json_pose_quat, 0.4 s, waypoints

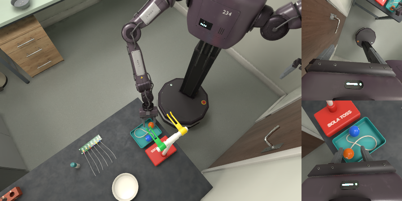R 551 -75 63, 45 36 -82, 63 -78 0, 56. L 287 386 638, 0 0 -100, 0 -100 0, 110. Camera 852 93 1202, -36 -20 -91, -53 85 2
{"right": {"position": [0.551, -0.075, 0.063], "rotation": [0.100, -0.899, -0.317, -0.284], "gripper": 0.056}, "left": {"position": [0.287, 0.386, 0.638], "rotation": [0.002, 1.000, -0.001, -0.001], "gripper": 0.110}}

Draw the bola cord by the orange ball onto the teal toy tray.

{"right": {"position": [0.538, -0.086, 0.129], "rotation": [0.098, -0.901, -0.315, -0.281]}, "left": {"rotation": [0.002, 1.000, 0.002, -0.001]}}
